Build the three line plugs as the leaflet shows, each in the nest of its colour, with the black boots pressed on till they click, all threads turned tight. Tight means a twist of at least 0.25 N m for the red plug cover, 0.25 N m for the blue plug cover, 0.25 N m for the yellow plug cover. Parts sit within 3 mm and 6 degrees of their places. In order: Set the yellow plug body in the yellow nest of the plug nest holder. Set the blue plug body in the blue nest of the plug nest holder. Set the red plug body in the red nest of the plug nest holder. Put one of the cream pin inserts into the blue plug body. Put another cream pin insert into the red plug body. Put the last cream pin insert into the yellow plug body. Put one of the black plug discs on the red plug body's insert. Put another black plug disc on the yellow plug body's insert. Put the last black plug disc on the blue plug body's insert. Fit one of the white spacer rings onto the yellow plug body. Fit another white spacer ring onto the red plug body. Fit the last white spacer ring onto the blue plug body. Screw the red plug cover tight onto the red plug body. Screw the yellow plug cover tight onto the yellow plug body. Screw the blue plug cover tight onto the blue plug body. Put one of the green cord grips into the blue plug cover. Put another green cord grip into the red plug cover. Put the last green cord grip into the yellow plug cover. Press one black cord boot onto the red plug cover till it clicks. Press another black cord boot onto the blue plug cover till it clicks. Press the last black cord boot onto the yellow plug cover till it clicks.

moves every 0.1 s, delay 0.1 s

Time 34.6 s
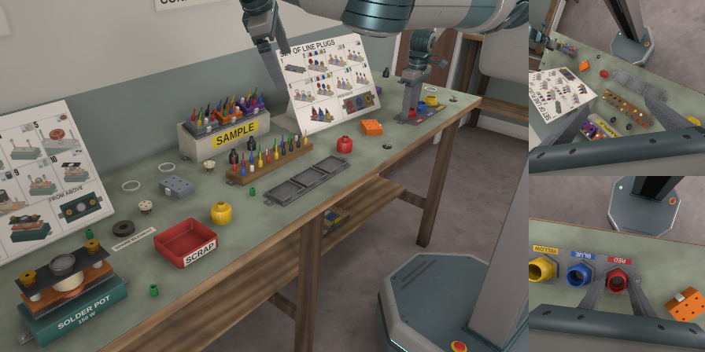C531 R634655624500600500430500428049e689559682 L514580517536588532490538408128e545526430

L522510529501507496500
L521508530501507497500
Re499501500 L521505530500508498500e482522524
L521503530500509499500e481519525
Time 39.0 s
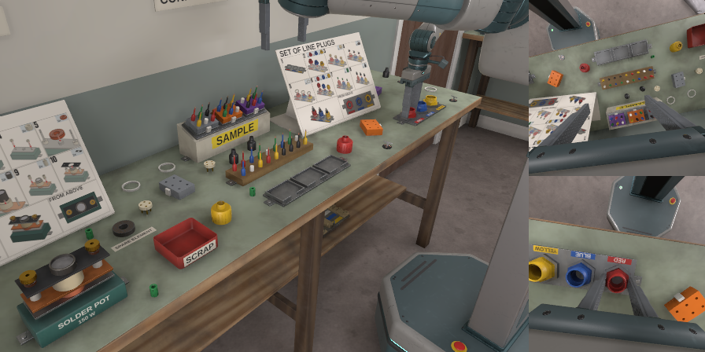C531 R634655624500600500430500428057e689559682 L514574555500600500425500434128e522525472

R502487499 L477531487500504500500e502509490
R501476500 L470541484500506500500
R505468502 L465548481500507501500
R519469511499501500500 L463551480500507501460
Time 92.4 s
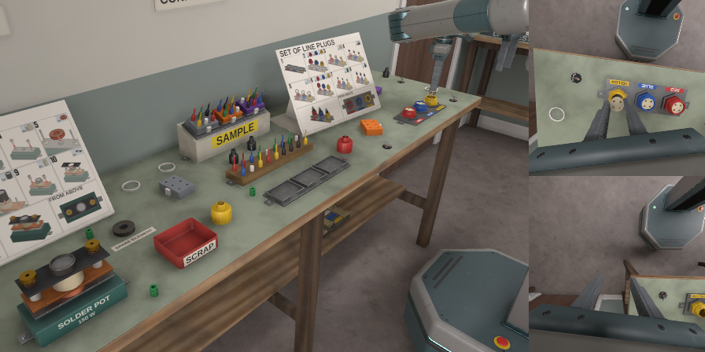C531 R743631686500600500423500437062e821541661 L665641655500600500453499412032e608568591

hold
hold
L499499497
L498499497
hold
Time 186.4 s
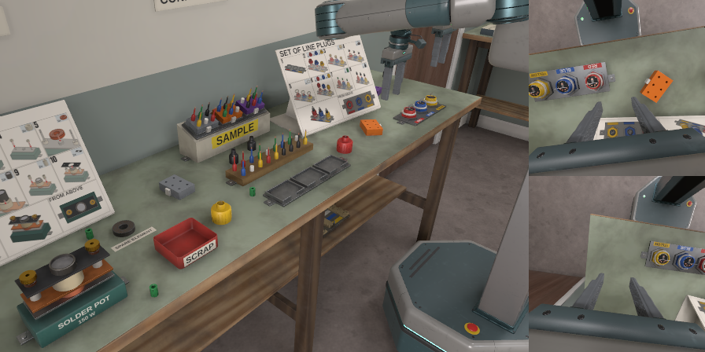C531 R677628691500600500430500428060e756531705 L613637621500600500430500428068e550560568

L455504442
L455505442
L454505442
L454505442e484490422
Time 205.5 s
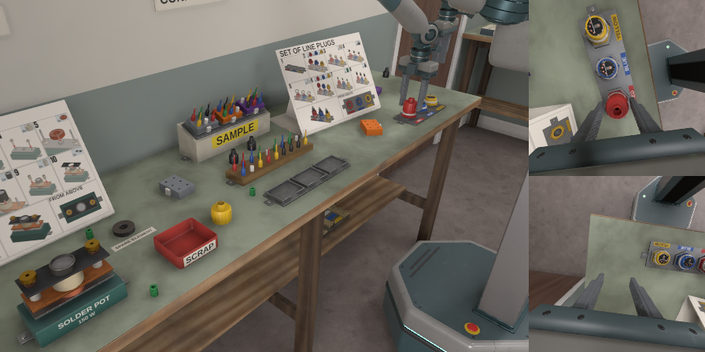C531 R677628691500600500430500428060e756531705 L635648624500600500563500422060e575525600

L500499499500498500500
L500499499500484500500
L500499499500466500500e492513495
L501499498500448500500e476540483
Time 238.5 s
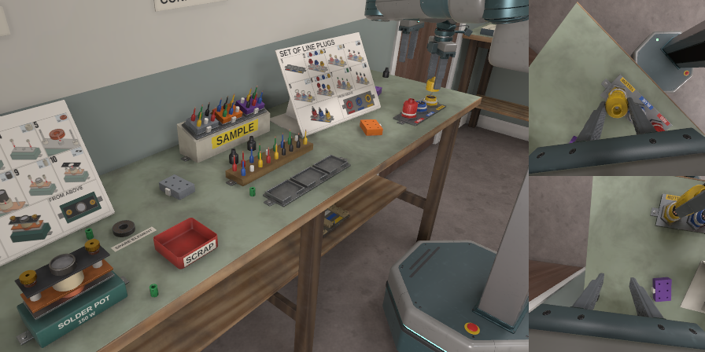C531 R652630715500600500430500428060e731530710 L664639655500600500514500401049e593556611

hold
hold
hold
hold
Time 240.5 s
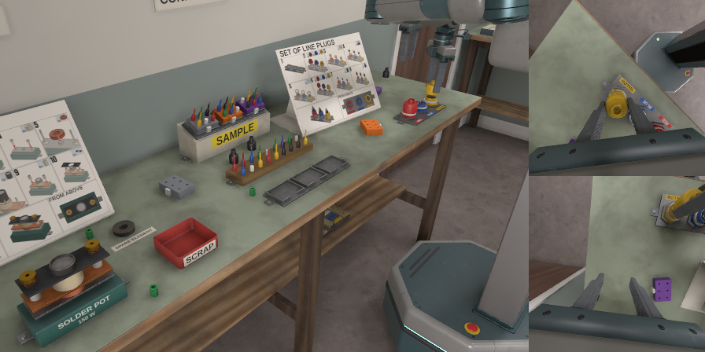C531 R652630715500600500430500428060e731530709 L664643655500600500514500401049e593559610

L500513498
L500508499
hold
hold
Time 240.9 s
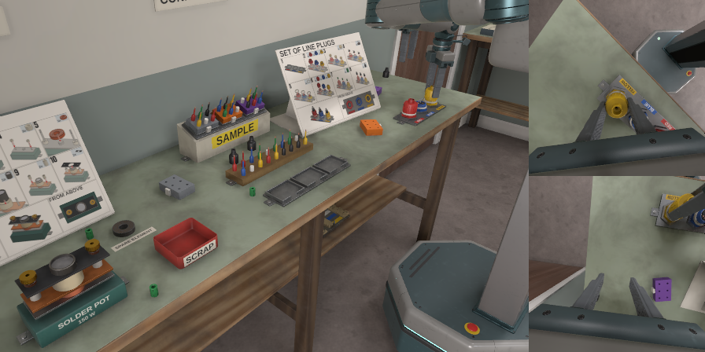C531 R652630715500600500430500428060e731530710 L664647654500600500514500401049e594561610

hold
L500503499500516500500e502496502
L500503499500533500500
L500503499500552500500
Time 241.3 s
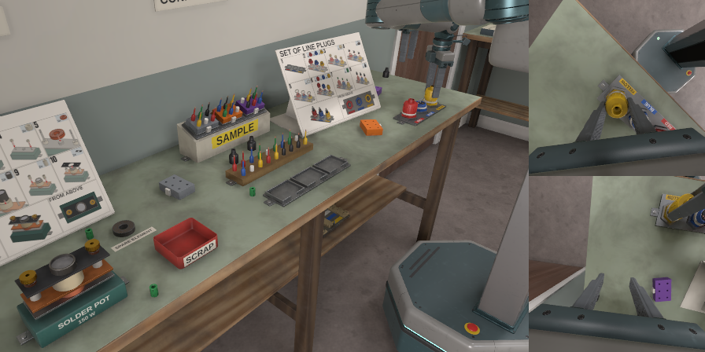C531 R652630715500600500430500428060e731530710 L664647655500600500511500401049e594561610

L500503499500564500500
L500503499500572500500e504488505
L500503499500575500500
L500503499500576500500
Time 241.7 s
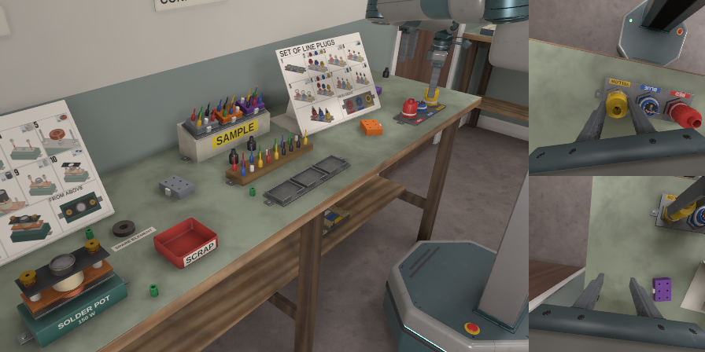C531 R652630715500600500430500428060e731530710 L664647655500600500459500409049e594558611

L500502499500576500500e504490504
L500502499500576500500
L500502499500576500500
L500502499500576500500e505492504
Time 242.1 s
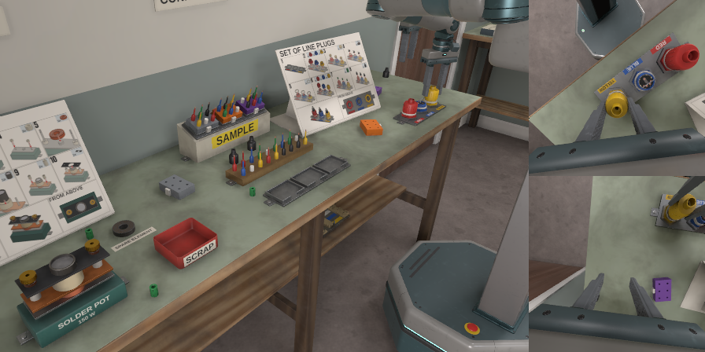C531 R653630715500600500430500428060e731530710 L664647655500600500405500470049e595553612

L500502499500576500500
L500502499500576500500
L500502498500576500500e504493503
L500502498500576500500
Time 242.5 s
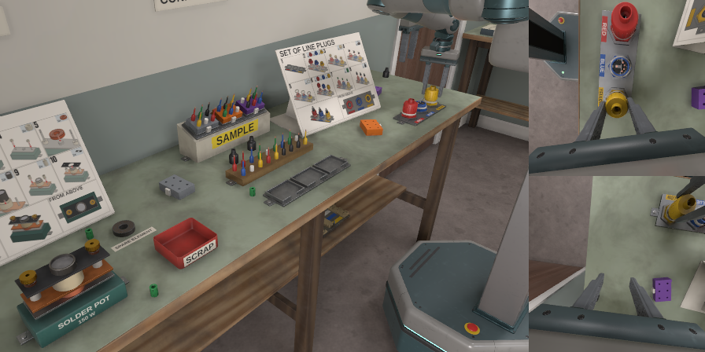C531 R653630715500600500430500428060e731530710 L664647655500600500420500560049e596550613

L500502498500576500500
L500502499500576500500e503494502
L500502499500577500500
L500502499500577500500
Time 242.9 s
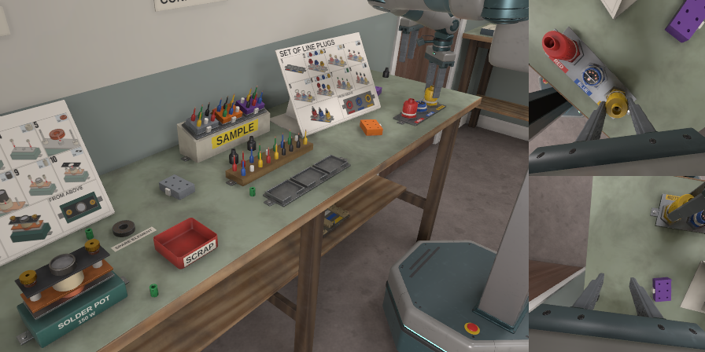C531 R653630715500600500430500428060e731530710 L664647655500600500491500600049e596548614

L500502499500576500500e505496503
L500502499500576500500
L500502499500576500500
L500502499500576500500e504497502
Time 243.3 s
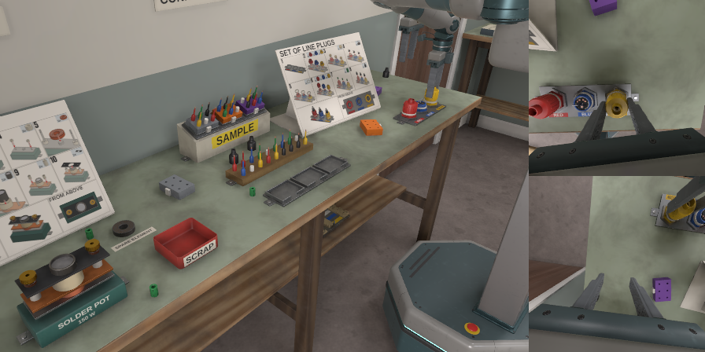C531 R652630715500600500430500428060e731531709 L664647654500600500569500573049e597546614

L500502499501576500500
L500502499501576500500
L500502499500577500500
L500502499500576500500e504498502
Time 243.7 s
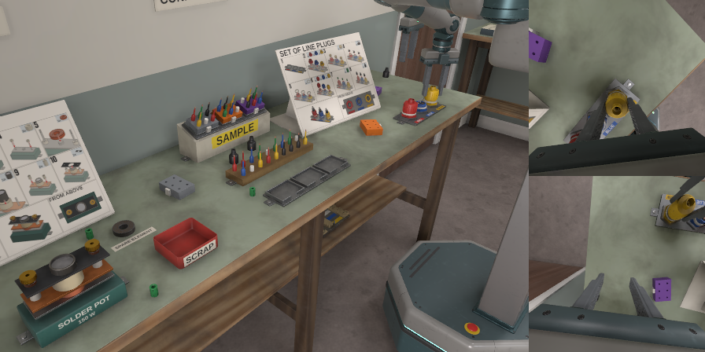C531 R652630715500600500430500428060e731530710 L664647654500600500600500508049e598544614

L500502499500564500500e501506500
L500502499501547500500e496513497
L500502499500534500500
L500502499500526500500e504498502
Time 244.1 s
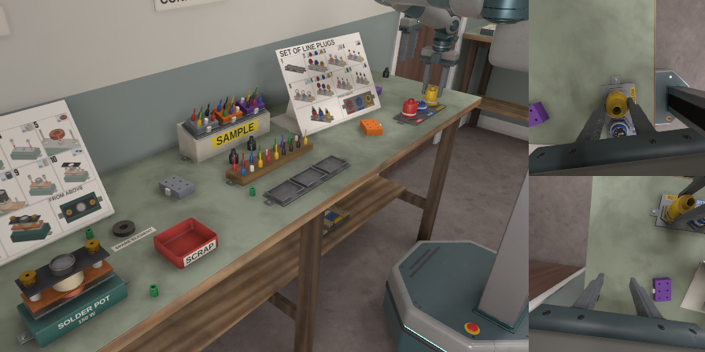C531 R653630715500600500430500428060e731530710 L664647654500600500576500435049e598545614

L500502499500518500500e513474507
hold
L500502499501505500511
hold
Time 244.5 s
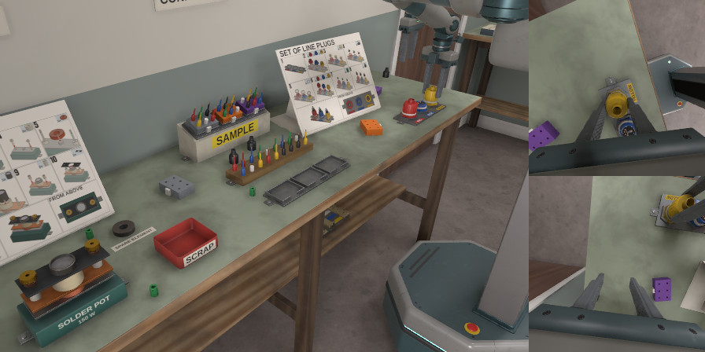C531 R652630715500600500430500428060e731530710 L664648654500600500556499417049e600540616

hold
hold
L500498498500493500500e496509498
L500498498500478500500e491528495
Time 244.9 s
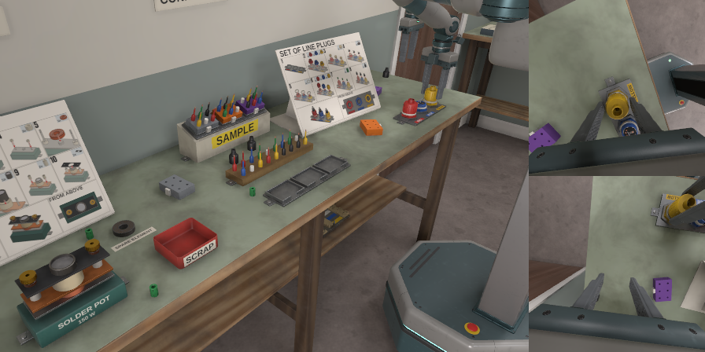C531 R652630715500600500430500428060e731530710 L664648655500600500553500415060e600539616

L501499498500459500500e484546489
L500499499500442500500e483562484
L499500499500431500500
L498500498500426500500
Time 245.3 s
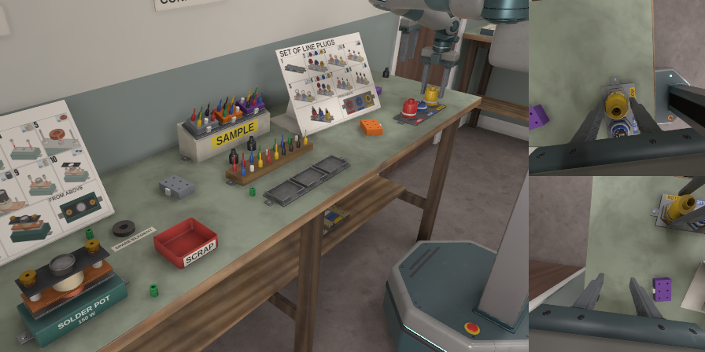C531 R653630715500600500430500428060e731530710 L664648655500600500580500440060e596550613

L499499498500423501500
L500499498500422501500
L500499499501422501500
L500500499501422500500
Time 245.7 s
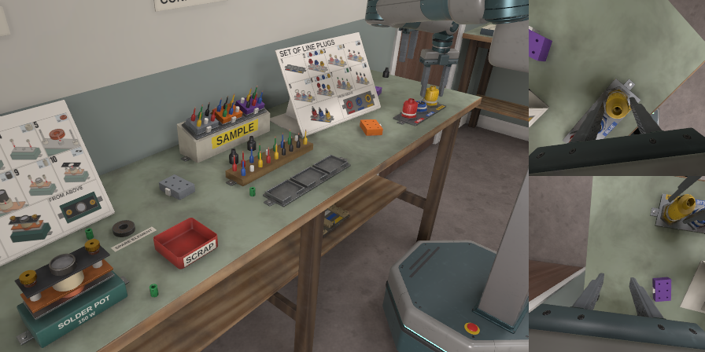C531 R652630715500600500430500428060e731530710 L664648654500600500598500520060e594560610

L500499499501422500500
L500499498500422500500
L500499499500422500500
L500499499500422500500e503519495
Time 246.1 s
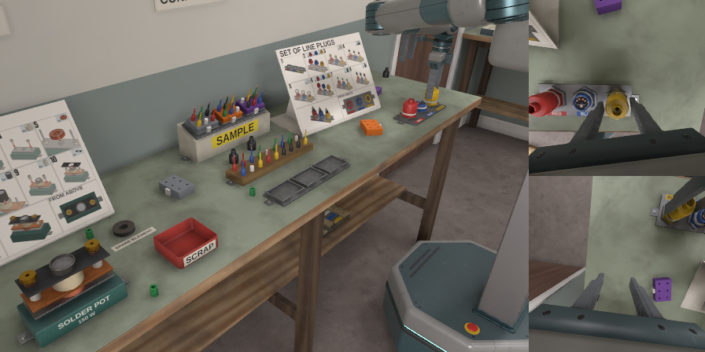C531 R652630715500600500430500428060e731530710 L664648655500600500548500588060e594567608

L500499498500422500500
L500499499500423501500
L500499498500424500500
L500499499500427501500e505518494
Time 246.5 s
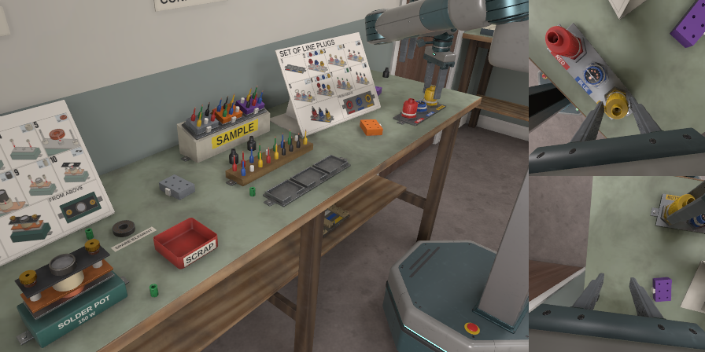C531 R652630715500600500430500428060e731530709 L664648655500600500464500593060e594574606

L500499498501429500500e503514495
L500499499501428500500
L500499498500425500500
L500499499500423500500
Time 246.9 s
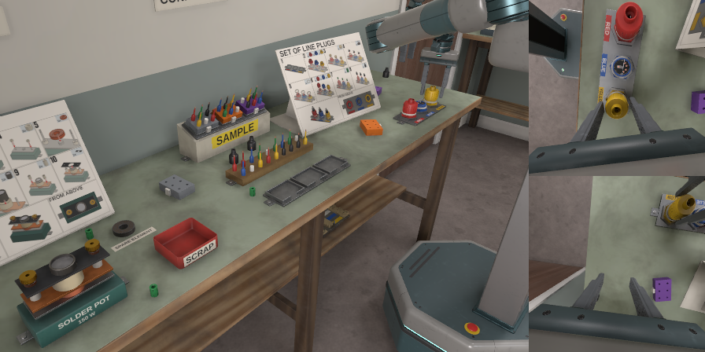C531 R653630715500600500430500428060e731530709 L664648655500600500407500538060e595579604

L500499498500423500500
L500499498500423501500e512525491
L500499498500422501500
L500499499501422501500
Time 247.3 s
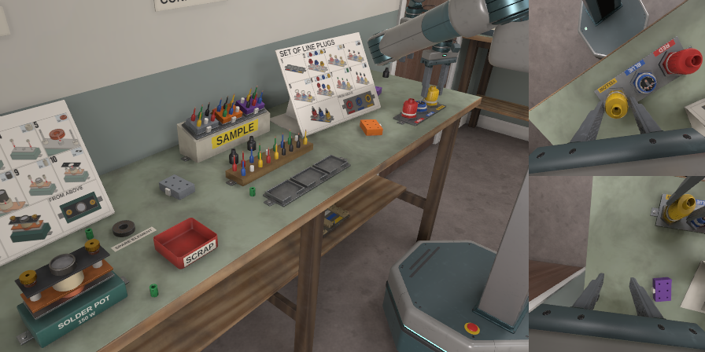C531 R652630715500600500430500428060e731530710 L664648655500600500407500464060e599588600

L500499499501424500500e515525490
L500499498501431500500e505508497
L500499498501443500500e498496502
L500499498500462500500
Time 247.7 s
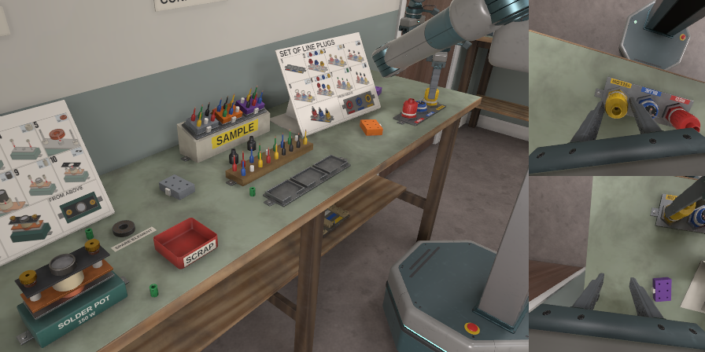C531 R653630715500600500430500428060e731530710 L664648655500600500475500403060e603596597

L500499499
hold
hold
hold
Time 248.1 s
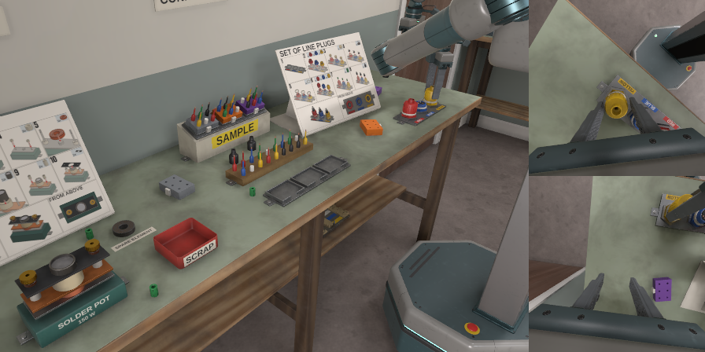C531 R652630715500600500430500428060e731530710 L664648655500600500508500400060e602594598

L500499499500500500482
hold
hold
hold
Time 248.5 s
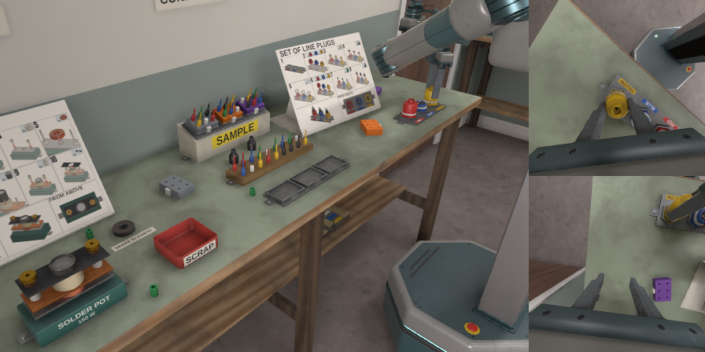C531 R652630715500600500430500428060e731530710 L664648655500600500508500400049e602594598

hold
L500499498501510500500
L500499498501526500504
L500499498500546500500e490480508
L500499498500562500500
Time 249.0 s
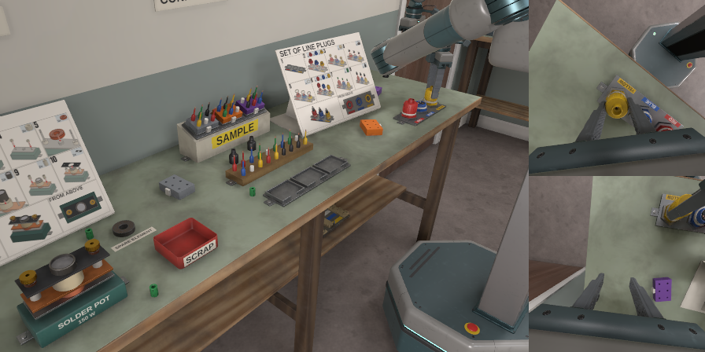C531 R653630715500600500430500428060e731530710 L664648655500600500503500400049e601593598

L500499498500572500500
L500499498500577500500
L500500498499579501500e491469513
L500500498499580501500
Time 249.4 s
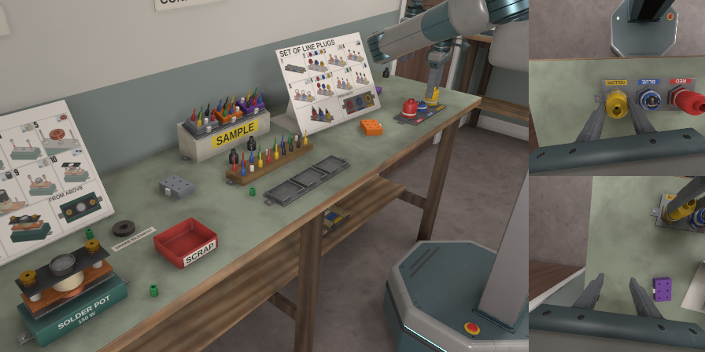C531 R652630715500600500430500428060e731530710 L664648655500600501431501427049e597585601

L500499498499580501500
L500499498499580500500
L499499498500579500500
L499499498500578500500e497476508
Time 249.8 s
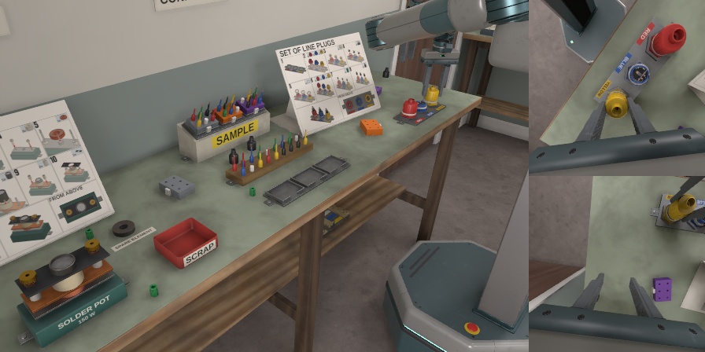C531 R653630715500600500430500428060e731531710 L664648655500600500400500508049e595576605

L499499498500577500500
L499499498499577501500
L499499498499577501500
L499499498500577501500
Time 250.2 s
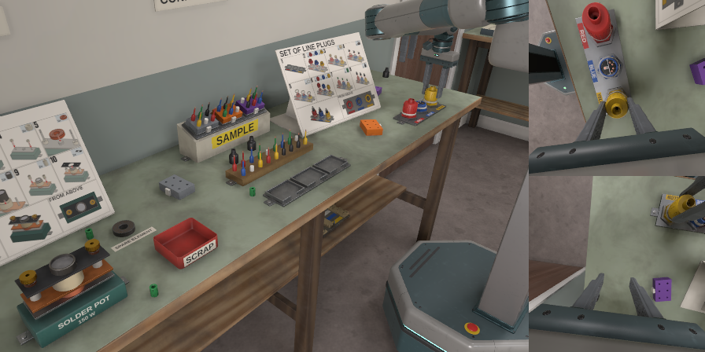C531 R653630715500600500430500428060e731530710 L664648655501600500442500581049e594569607

L499499498500576501500e502480507
L499499498500576501500
L499499499500576501500
L499499499500577501500
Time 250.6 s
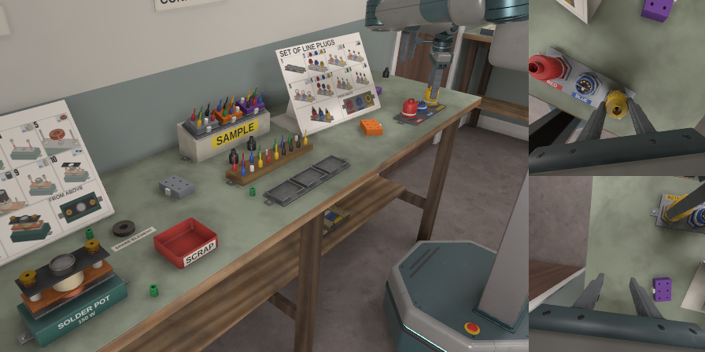C531 R653630715500600500430500428060e731530710 L664648655501600500523499597049e594562609

L499499499500577501500
L499499499500577501500
L499499499500576501500e505485506
L499499499500576501500
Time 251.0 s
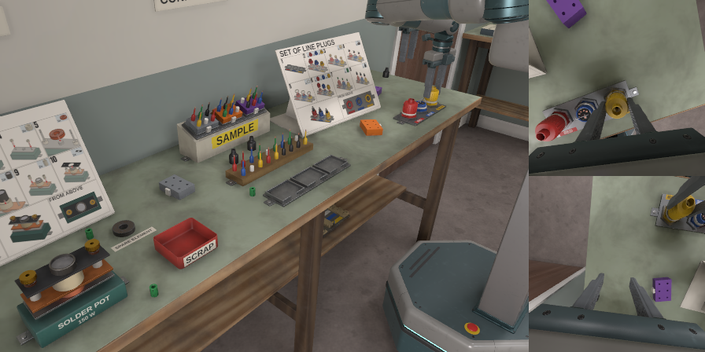C531 R652630715500600500430500428060e731530709 L664648654501600500589499546049e594558611

L499499499500575501500
L499499499500570501500
L499499499500561501500
L499499499500542500500
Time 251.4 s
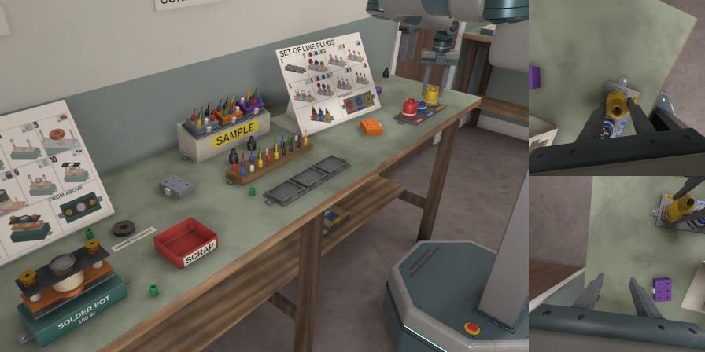C531 R653630715500600500430500428060e731530709 L664648654500600500594500466049e595554612

L499499499500524500511
hold
L500499499
hold
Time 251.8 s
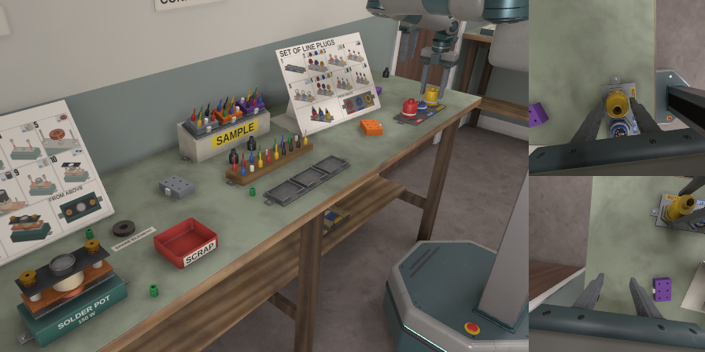C531 R652630715500600500430500428060e731530710 L664648654500600499575499434060e595553612

L501499499501498500500
L501499499501485500500
L500499499501468500500
L500499498500450500500
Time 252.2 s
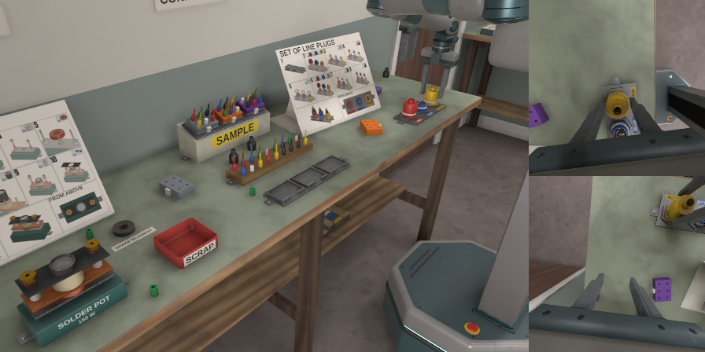C531 R653630715500600500430500428060e731530710 L664648655500600500577500436060e595553612

L500499498500437500500
L500499498500429500500
L500499499500425500500
L500499499500424500500
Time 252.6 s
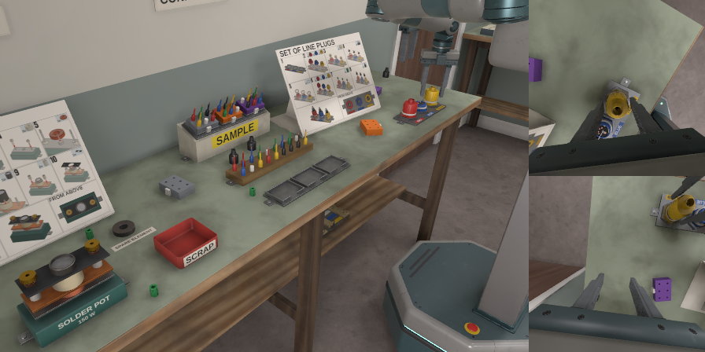C531 R652630715500600500430500428060e731530710 L664648655500600500600500494060e595556611

L500500498500424500500
L500499499501424501500
L500499498500424501500
L500499499500424500500
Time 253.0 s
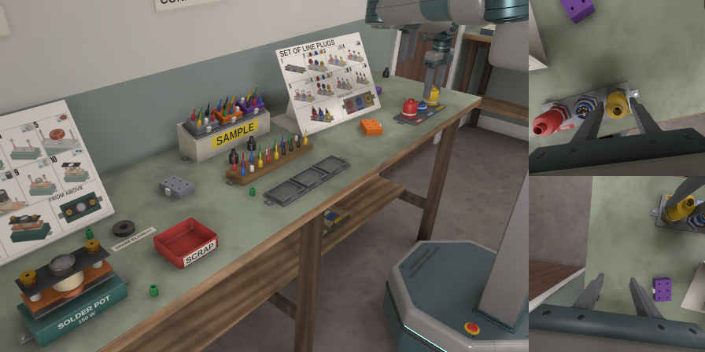C531 R652630715500600500430500428060e731530710 L664648655500600500571500571060e594562610

L500499498500424500500
L500499499501423500500e501519494
L500499498500423501500
L500499499500423501500
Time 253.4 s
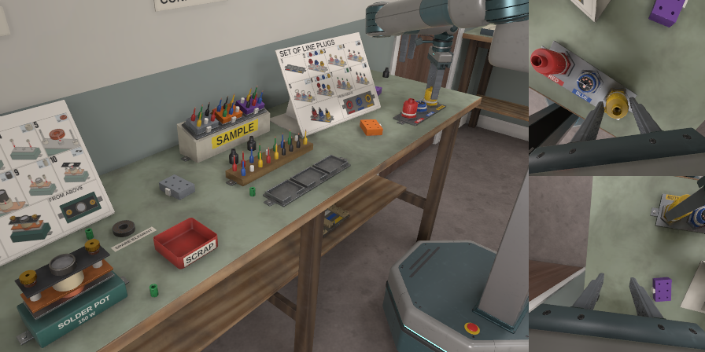C531 R652630715500600500430500428060e731530710 L664648655500600500493500600060e594568608

L500500498500422500500
L500499499501421500500
L499499498501421500500e505524492
L500499498500420500500
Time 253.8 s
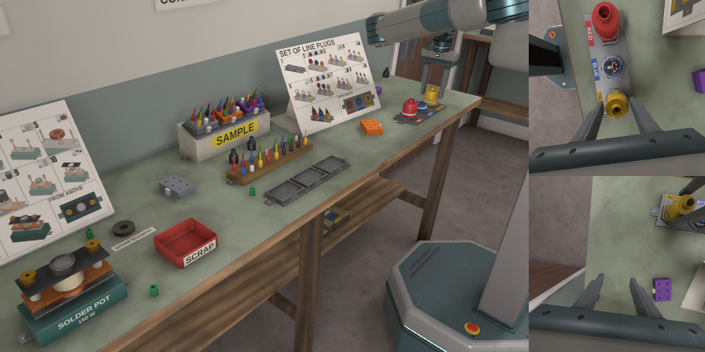C531 R653630715500600500430500428060e731530710 L664648655500600500419500559060e595576605

L500499498500420500500
L501499499500420500500
L500499499500420501500e512527491
L500500499500420501500
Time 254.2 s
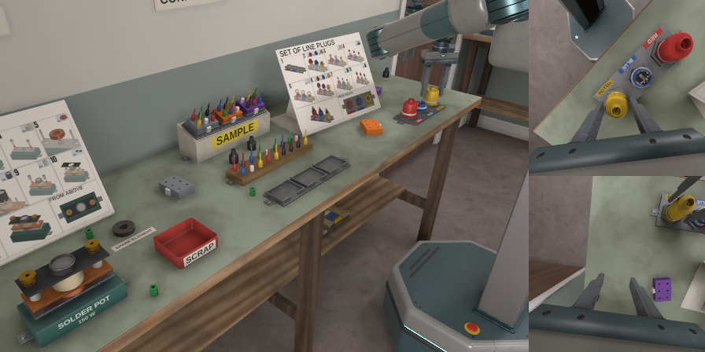C531 R652630715500600500430500428060e731530710 L664648655500600500401500485060e597584602

L500499498501420501500
L500499498501423500500e512522491
L500499498501431500500e504506497
L500499499501445500500
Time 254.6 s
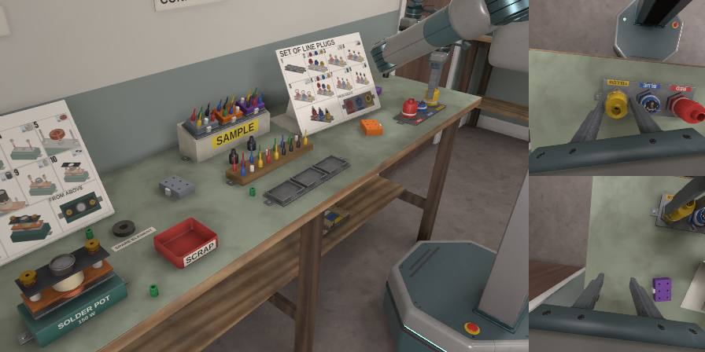C531 R652630715500600500430500428060e731530709 L664648655500600500450500414060e601593598

L500499499500465500500e500498501
hold
L500499499
hold
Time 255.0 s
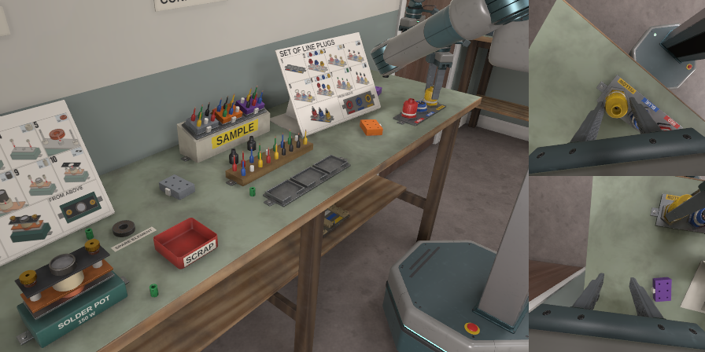C531 R652630715500600500430500428060e731530710 L664648655500600500507500400060e602594598

hold
L500499498501500500482
hold
hold
